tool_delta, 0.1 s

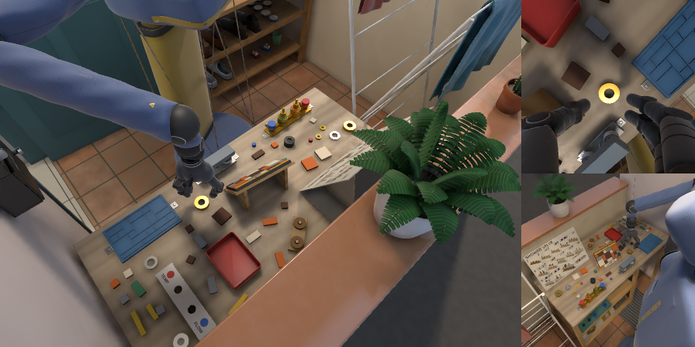R -193 923 536, -4 100 3, -98 -4 18, 59, tips 0 -41 177, 15 40 178, -15 40 178. Base. Camera 1009, 0 84 55, 100 -1 0

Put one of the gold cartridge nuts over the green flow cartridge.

R503500530501501498501t500500500i500500500m500500500 B500500500
